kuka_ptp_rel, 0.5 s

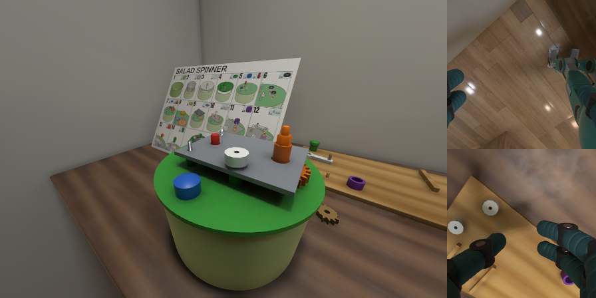R joints 62 129 -71 138 105 -61 -57, 228 -430 115, 1 2 -100, 15 99 2, 30, tips 0 -24 145, 12 23 146, -12 23 147. L joints 90 128 -56 127 -56 101 -63, 233 419 302, 2 0 -100, -1 -100 0, 112, tips 0 65 146, 12 -64 147, -12 -64 147. Torso joints 478. Base. Head -14 24. Camera 197 -22 216, 89 -22 -41, -24 -97 0

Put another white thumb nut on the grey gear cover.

R: PTP_REL {A1 -4.89, A2 -0.47, A3 -10.04, A4 -4.27, A5 -5.26, A6 10.43, A7 -17.91}
R: GRIP(30.4)
L: PTP_REL {A1 0.02, A2 0.18, A3 -0.07, A4 0.04, A5 0.02, A6 -0.05, A7 -0.15}
